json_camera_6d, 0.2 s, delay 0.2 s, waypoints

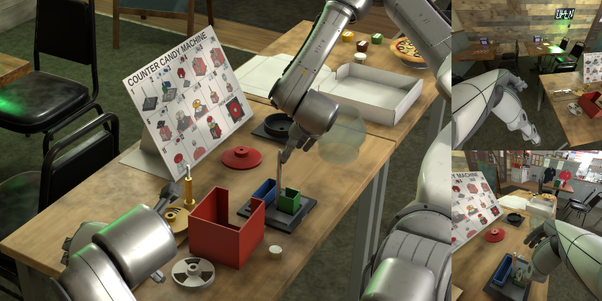R 152 -3 1683, -37 66 66, 48 -47 74, 61, tips 12 12 134, 25 90 135, 7 89 135, -11 90 131. L -151 161 1049, 22 44 87, 91 22 -34, 104, tips 9 10 133, 25 -112 135, 6 -113 135, -11 -113 131. Base. Camera 1092, 0 -84 -54
{"right": {"position": [0.152, -0.003, 1.683], "rotation": [-0.798, -0.586, 0.141, 0.478, -0.473, 0.740], "gripper": 0.061, "thumb": [0.012, 0.012, 0.134], "index": [0.025, 0.090, 0.135], "middle": [0.007, 0.089, 0.135], "ring": [-0.011, 0.090, 0.131]}, "left": {"position": [-0.151, 0.161, 1.049], "rotation": [0.338, -0.873, 0.352, 0.915, 0.216, -0.342], "gripper": 0.104, "thumb": [0.009, 0.010, 0.133], "index": [0.025, -0.112, 0.135], "middle": [0.006, -0.113, 0.135], "ring": [-0.011, -0.113, 0.131]}, "base": [0.000, 0.000, 0.000]}

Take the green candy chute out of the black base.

{"right": {"position": [0.152, 0.049, 1.717], "rotation": [-0.794, -0.591, 0.142, 0.486, -0.476, 0.733], "gripper": 0.062, "thumb": [0.012, 0.012, 0.134], "index": [0.025, 0.090, 0.135], "middle": [0.007, 0.090, 0.135], "ring": [-0.011, 0.090, 0.131]}, "left": {"position": [-0.152, 0.161, 1.049], "rotation": [0.337, -0.873, 0.352, 0.915, 0.216, -0.342], "gripper": 0.104, "thumb": [0.009, 0.010, 0.133], "index": [0.025, -0.112, 0.135], "middle": [0.006, -0.113, 0.135], "ring": [-0.011, -0.113, 0.131]}, "base": [0.000, 0.000, 0.000]}
